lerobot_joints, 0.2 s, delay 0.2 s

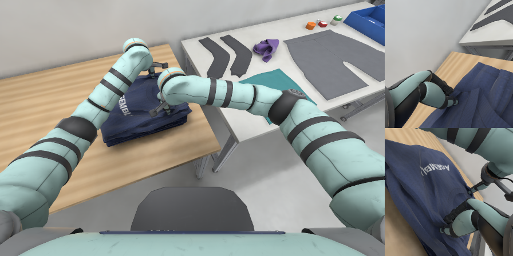R joints 75 19 -64 96 72 -95 84, 463 98 884, -9 -4 -100, 84 53 -10, 0, tips 13 30 105, 18 43 106, 3 42 106. L joints 57 28 -28 79 46 -97 76, 661 181 885, 7 2 -100, -98 -21 -7, 0, tips 13 -30 106, 18 -43 106, 3 -42 107. Torso joints 224. Base. Head 0 53. Camera 142 1 1329, 48 0 -88, 0 -100 0
{"right_j1.pos": 75.1, "right_j2.pos": 19.2, "right_j3.pos": -64.3, "right_j4.pos": 96.5, "right_j5.pos": 71.9, "right_j6.pos": -95.2, "right_j7.pos": 84.1, "right_grip.pos": 0, "right_thumb_x.pos": 13.1, "right_thumb_y.pos": 29.7, "right_thumb_z.pos": 105.5, "right_index_x.pos": 18.0, "right_index_y.pos": 43.1, "right_index_z.pos": 105.8, "right_middle_x.pos": 3.5, "right_middle_y.pos": 42.3, "right_middle_z.pos": 105.6, "left_j1.pos": 56.7, "left_j2.pos": 27.6, "left_j3.pos": -27.9, "left_j4.pos": 79.3, "left_j5.pos": 45.5, "left_j6.pos": -96.7, "left_j7.pos": 75.7, "left_grip.pos": 0, "left_thumb_x.pos": 12.9, "left_thumb_y.pos": -30.2, "left_thumb_z.pos": 105.6, "left_index_x.pos": 17.9, "left_index_y.pos": -43.4, "left_index_z.pos": 105.9, "left_middle_x.pos": 2.9, "left_middle_y.pos": -42.3, "left_middle_z.pos": 106.8, "t1.pos": 224.3, "forward.pos": 0.0, "left.pos": 0.0, "turn_left.pos": 0.0, "pan.pos": 0.0, "tilt.pos": 52.7}

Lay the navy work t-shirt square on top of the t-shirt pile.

{"right_j1.pos": 75.3, "right_j2.pos": 19.5, "right_j3.pos": -64.1, "right_j4.pos": 96.8, "right_j5.pos": 72.3, "right_j6.pos": -95.5, "right_j7.pos": 84.3, "right_grip.pos": 0, "right_thumb_x.pos": 16.5, "right_thumb_y.pos": 64.4, "right_thumb_z.pos": 87.5, "right_index_x.pos": 15.2, "right_index_y.pos": 20.8, "right_index_z.pos": 94.0, "right_middle_x.pos": 4.1, "right_middle_y.pos": 31.6, "right_middle_z.pos": 99.2, "left_j1.pos": 57.0, "left_j2.pos": 27.5, "left_j3.pos": -27.7, "left_j4.pos": 79.3, "left_j5.pos": 45.7, "left_j6.pos": -97.2, "left_j7.pos": 75.8, "left_grip.pos": 0, "left_thumb_x.pos": 17.0, "left_thumb_y.pos": -65.6, "left_thumb_z.pos": 86.9, "left_index_x.pos": 15.3, "left_index_y.pos": -20.7, "left_index_z.pos": 94.0, "left_middle_x.pos": 4.9, "left_middle_y.pos": -28.2, "left_middle_z.pos": 98.6, "t1.pos": 224.3, "forward.pos": 0.0, "left.pos": -0.1, "turn_left.pos": 0.0, "pan.pos": 0.0, "tilt.pos": 52.7}
